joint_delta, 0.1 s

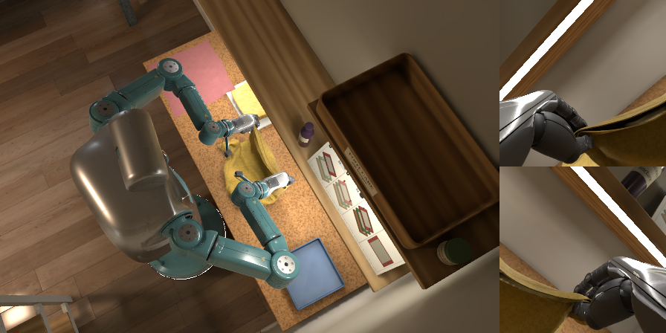R joints 79 58 -99 141 9 -93 101, 449 -234 204, 36 -9 -93, 90 -21 37, 0, tips 15 46 122, 25 54 125, 4 55 124. L joints 74 20 -90 118 10 -95 89, 486 12 203, 37 -2 -93, -93 5 -37, 0, tips 16 -45 122, 19 -59 125, 4 -54 123. Torso joints 349. Base. Camera 108 -497 1698, 17 25 -95, 81 -59 -1

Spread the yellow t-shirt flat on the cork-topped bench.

R497499500486497512499501t503519491i494484492m500493496 L498500499486497514498500t503481491i500520492m500504498
